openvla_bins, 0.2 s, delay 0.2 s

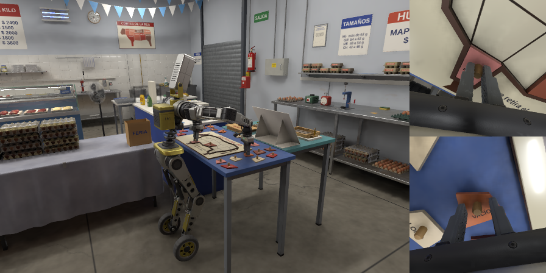R 298 112 1786, 3 96 28, -32 -25 91, 34. L -74 25 2075, -6 99 16, 82 14 -56, 12. Base. Camera 629, -2 -96 -27

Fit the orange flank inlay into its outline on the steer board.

128 128 128 128 128 128 1 128 127 128 127 128 128 80 128 128 128
